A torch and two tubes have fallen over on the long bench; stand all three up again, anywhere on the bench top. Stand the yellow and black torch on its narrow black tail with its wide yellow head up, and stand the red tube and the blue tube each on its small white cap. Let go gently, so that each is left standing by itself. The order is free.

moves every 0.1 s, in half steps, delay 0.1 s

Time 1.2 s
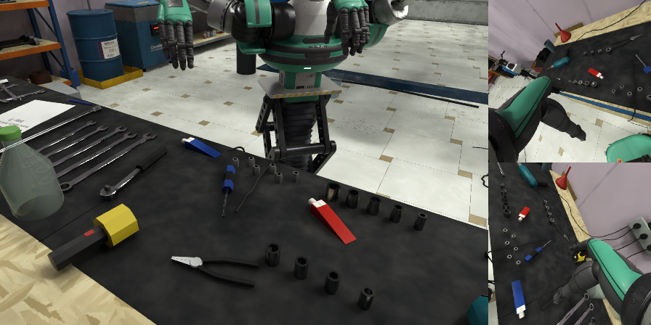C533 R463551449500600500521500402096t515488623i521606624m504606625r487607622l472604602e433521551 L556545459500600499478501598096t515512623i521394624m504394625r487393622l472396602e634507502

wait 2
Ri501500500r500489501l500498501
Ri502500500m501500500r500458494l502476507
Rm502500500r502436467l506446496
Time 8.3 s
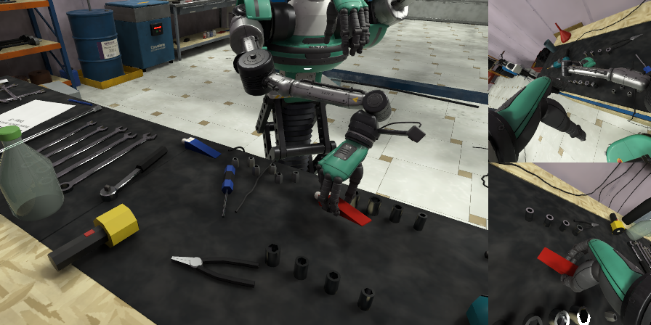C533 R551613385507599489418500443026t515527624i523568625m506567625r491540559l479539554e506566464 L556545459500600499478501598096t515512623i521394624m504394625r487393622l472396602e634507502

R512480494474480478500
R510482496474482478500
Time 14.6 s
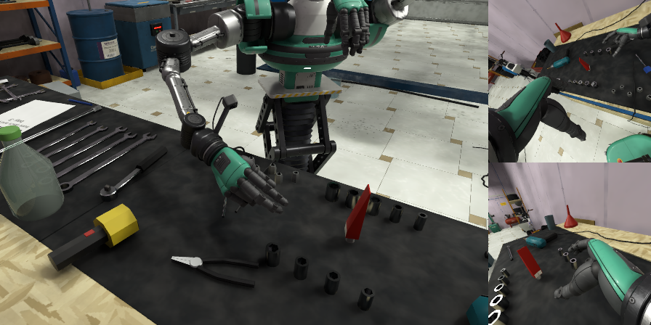C533 R511600378578561491508475404090t515495624i523599625m506600626r490541565l478539559e449555483 L556545459500600499478501598096t515512623i521394624m504394625r487393622l472396602e634507502

R414490500488488536500
R414490500488488536500
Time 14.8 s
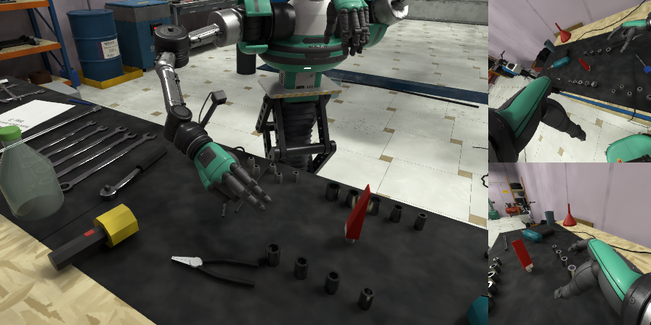C533 R502599378570571491516472405090t515495624i523599625m506600626r490541565l478539559e448553484 L556545459500600499478501598096t515512623i521394624m504394625r487393622l472396602e634507502

R414490500488486536500
R412490498486486536500
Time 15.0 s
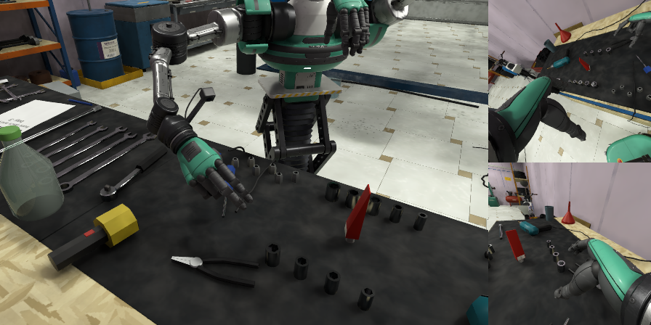C533 R493598378561579491524471407090t515495624i523599625m506600626r490541565l478539559e447551485 L556545459500600499478501598096t515512623i521394624m504394625r487393622l472396602e634507502

R412494498486488538500
R414496498488488538500
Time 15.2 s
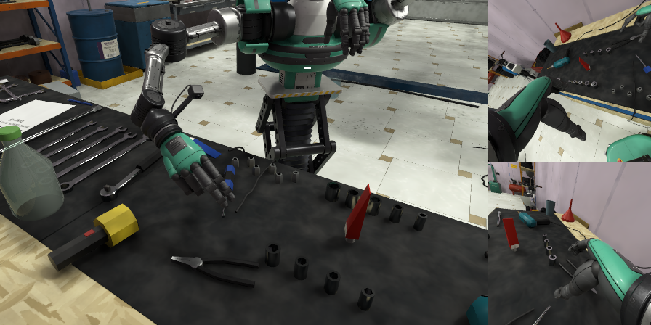C533 R483598378551585490532470410090t515495624i523599625m506600626r490541565l478539559e446549485 L556545459500600499478501598096t515512623i521394624m504394625r487393622l472396602e634507502

R416496500488488536500
R418498500488486536500
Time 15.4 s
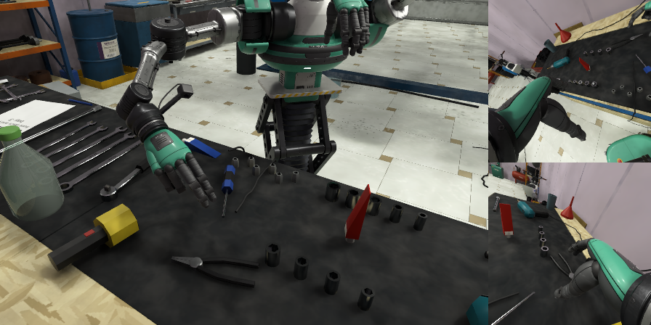C533 R474597377540591488540471413090t515495624i523599625m506600626r490541565l478539559e446548485 L556545459500600499478501598096t515512623i521394624m504394625r487393622l472396602e634507502

R420500500488486536500
R424502498488486536500
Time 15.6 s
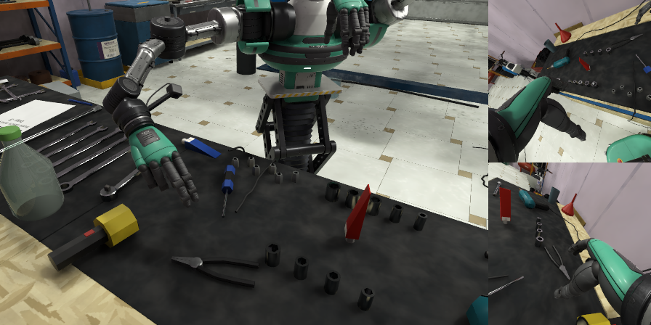C533 R465598377529595485547473416090t515495624i523599625m506600626r490541565l478539559e446547485 L556545459500600499478501598096t515512623i521394624m504394625r487393622l472396602e634507502

R428504500486488536500
R432506500486488536500
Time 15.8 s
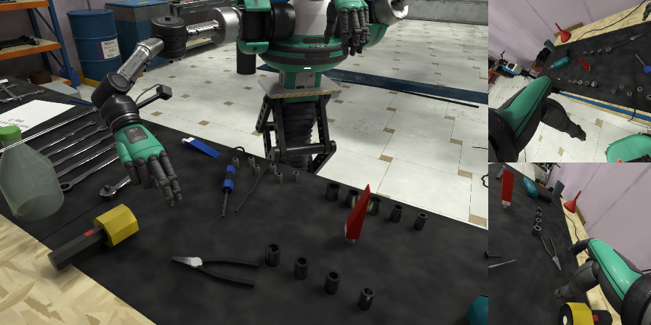C533 R456598377518597482555476420090t515495624i523599625m506600626r490541565l478539559e447547485 L556545459500600499478501598096t515512623i521394624m504394625r487393622l472396602e634507502

R436508500488488536500
R442510500488488536500
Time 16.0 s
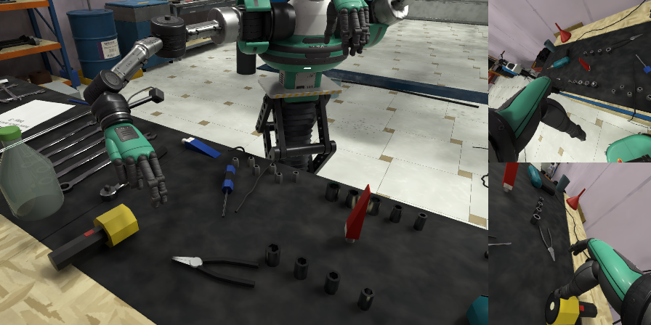C533 R447599377503597477562480424090t515495624i523599625m506600626r490541565l478539559e447547485 L556545459500600499478501598096t515512623i521394624m504394625r487393622l472396602e634507502

R448512500488488538500
R454514502486488538500
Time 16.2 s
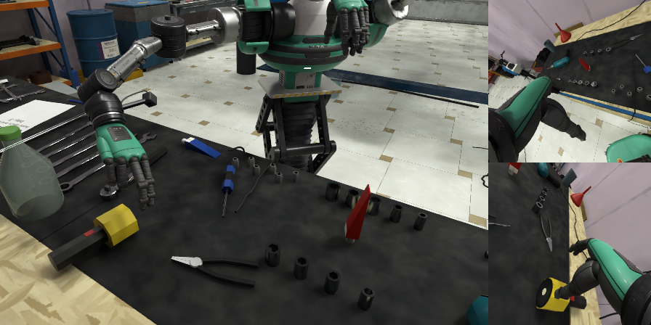C533 R442599377495596474567484427090t515495624i523599625m506600626r490541565l478539559e446547485 L556545459500600499478501598096t515512623i521394624m504394625r487393622l472396602e634507502

R464516502488488536500
R470516502488488532500
